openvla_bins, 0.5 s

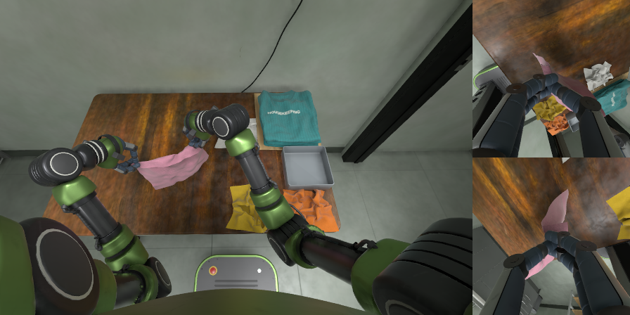R -142 -54 724, -31 33 89, 83 55 8, 0, tips 0 1 143, 12 -1 145, -12 -3 145. L -325 13 686, 13 24 96, 41 -90 17, 0, tips 0 3 144, 12 1 145, -12 -6 148. Base. Head 0 60. Camera 919, 0 -50 -87

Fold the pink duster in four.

129 128 128 128 128 128 0 128 128 128 128 128 128 128 128 128 130 128 127 128 128 128 1 128 128 128 128 128 128 128 128 128 128 128 128 128 128
